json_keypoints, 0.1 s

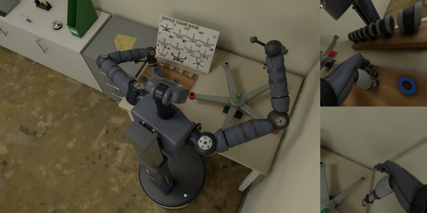R 620 -220 1175, 0 0 -100, 100 0 0, 96, tips 15 -12 123, 21 106 124, 4 106 125, -13 107 122, -28 104 102. L 321 368 785, -1 0 -100, 57 82 0, 15, tips 15 -26 125, 15 -68 126, 6 -43 74, -10 -40 66, -22 -39 59. Base. Camera -302 -423 2300, 29 37 -88, 65 -76 -11
{"right": {"points": [620.3, -219.7, 1295.2, 562.2, -219.8, 1175.2, 678.2, -219.8, 1175.2], "thumb": [15.0, -12.1, 123.1], "index": [21.1, 105.7, 124.2], "middle": [4.0, 106.3, 125.3], "ring": [-12.5, 106.7, 121.6], "little": [-28.1, 104.4, 102.2]}, "left": {"points": [321.6, 367.3, 905.1, 330.9, 381.9, 785.0, 311.0, 353.3, 785.1], "thumb": [14.9, -25.7, 124.5], "index": [15.4, -67.6, 125.5], "middle": [6.3, -43.5, 74.0], "ring": [-9.8, -40.2, 65.8], "little": [-21.6, -39.3, 59.3]}, "base": [0.0, 0.0, 0.000]}

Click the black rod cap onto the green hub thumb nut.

{"right": {"points": [620.2, -220.0, 1295.1, 562.2, -220.0, 1175.1, 678.2, -220.0, 1175.1], "thumb": [14.9, -12.0, 123.1]}, "left": {"points": [321.4, 366.8, 905.3, 330.6, 381.1, 785.3, 311.2, 353.2, 785.3], "thumb": [14.9, -28.0, 124.5], "index": [15.3, -65.4, 125.6], "middle": [6.1, -43.3, 73.2], "ring": [-9.9, -40.2, 65.9], "little": [-21.1, -39.1, 58.5]}, "base": [0.1, 0.0, -0.001]}
